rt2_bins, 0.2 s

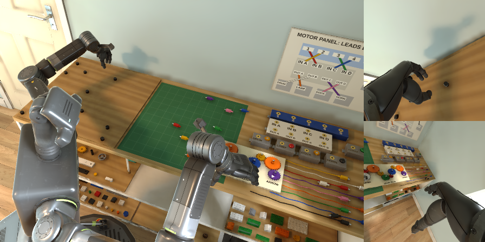R 564 -215 323, 0 0 -100, 100 0 0, 96, tips 15 -12 123, 21 106 124, 4 106 125, -13 107 122, -28 104 102. L 263 749 112, 0 -1 -100, -45 -89 1, 36, tips 15 -21 124, 24 -73 125, 6 -72 125, -10 -41 66, -21 -39 60. Base. Camera 268 -631 1058, 21 66 -72, 96 -27 4

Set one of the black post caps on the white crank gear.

0 128 128 128 128 128 128 0 128 128 128 128 128 128 128 128 128 128 128 128 128 128 128 102 157 127 128 128 147 161 128 128 128 128 128 128 128 128 128 128 128 128 128 128 128 128 128 128
